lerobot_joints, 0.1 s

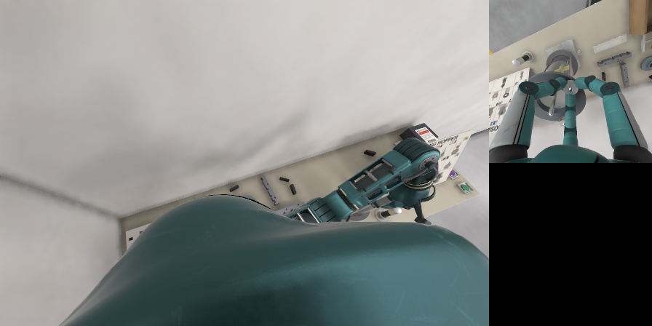R joints 80 37 88 -35 -101 -133, 106 -505 1100, 0 0 -100, 79 62 0, 17, tips 0 -16 151, 15 9 151, -15 9 151. Torso joints 825. Base. Head -20 62. Camera 90 -22 1700, 44 -16 -88, -34 -94 0
{"j1.pos": 80.1, "j2.pos": 37.2, "j3.pos": 88.1, "j4.pos": -35.1, "j5.pos": -101.3, "j6.pos": -132.7, "grip.pos": 12, "thumb_x.pos": 0.0, "thumb_y.pos": -16.5, "thumb_z.pos": 151.1, "index_x.pos": 14.8, "index_y.pos": 8.5, "index_z.pos": 151.5, "middle_x.pos": -15.2, "middle_y.pos": 8.8, "middle_z.pos": 151.3, "t1.pos": 824.6, "forward.pos": 0.0, "left.pos": 0.0, "turn_left.pos": 0.0, "pan.pos": -20.0, "tilt.pos": 62.0}

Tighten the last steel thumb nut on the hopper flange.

{"j1.pos": 79.1, "j2.pos": 40.4, "j3.pos": 81.9, "j4.pos": -41.8, "j5.pos": -108.0, "j6.pos": -119.4, "grip.pos": 14, "thumb_x.pos": 0.0, "thumb_y.pos": 11.0, "thumb_z.pos": 133.5, "index_x.pos": -20.1, "index_y.pos": -11.4, "index_z.pos": 122.5, "middle_x.pos": 18.9, "middle_y.pos": -11.3, "middle_z.pos": 123.3, "t1.pos": 824.6, "forward.pos": 0.1, "left.pos": 0.0, "turn_left.pos": 0.0, "pan.pos": -20.0, "tilt.pos": 62.0}
